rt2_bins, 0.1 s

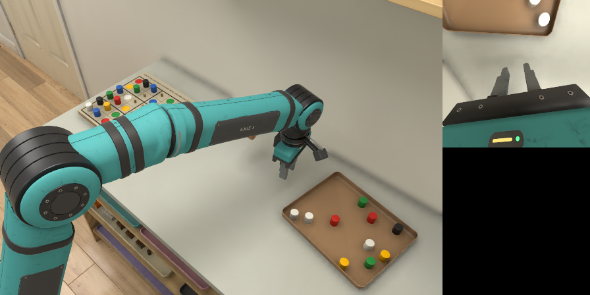R 826 128 80, 0 1 -100, -89 -45 0, 31. Camera 364 -394 886, 31 61 -73, 89 -45 0

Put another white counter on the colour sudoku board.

0 134 110 128 129 127 129 184
